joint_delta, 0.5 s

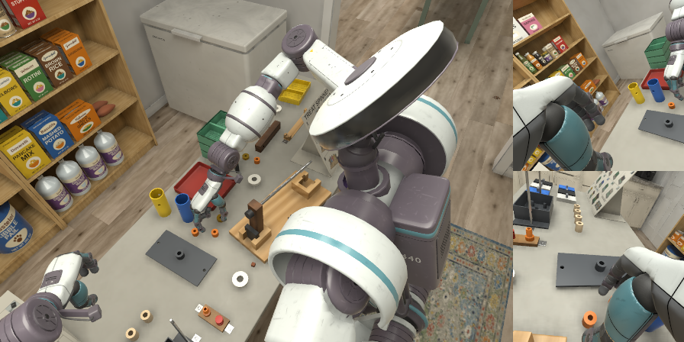R joints 111 37 -123 115 79 -21 21, 527 37 872, -23 11 -97, 45 89 0, 40, tips 21 16 153, 22 99 155, 8 55 93. L joints -28 78 58 122 104 -55 -19, 532 435 1152, 15 -15 -98, -77 60 -21, 47, tips 21 -24 153, 33 -91 155, 9 -92 155. Torso joints 505. Base. Camera -5 470 1907, 39 -52 -76, -84 -54 -6

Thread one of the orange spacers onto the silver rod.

R482493500486487506501494t500505500i500495500m500500500 L500500499500499502499501t500500500m500500500 B500500500
